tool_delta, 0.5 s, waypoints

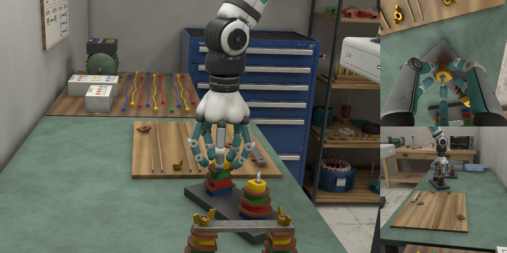R 78 354 888, 2 100 0, 49 0 -87, 49, tips 0 -32 147, 30 -10 147, 19 26 147, -19 26 146, -31 -10 147. Base. Camera 451, 1 31 95, 100 -4 0

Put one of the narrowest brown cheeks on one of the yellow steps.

R503461419501501508498t500501500i500501500m500500500r500500500l500500500 B500500500
